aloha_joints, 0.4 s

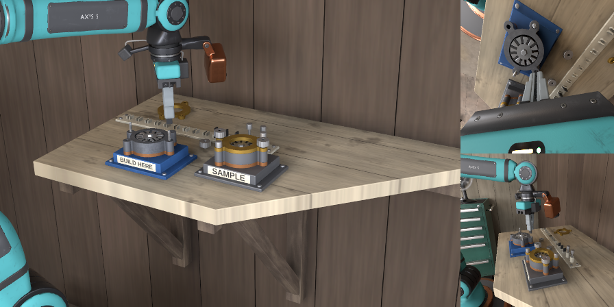R joints 24 -20 118 0 82 32, 419 -156 107, 1 0 -100, 83 56 1, 3. Camera -925 -918 712, 83 38 -42, 41 -91 -2
[0.412, -0.349, 2.062, 0.005, 1.423, 0.564, 0.02]

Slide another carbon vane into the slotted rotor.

[0.425, -0.400, 2.120, 0.000, 1.418, 0.704, 0.00]
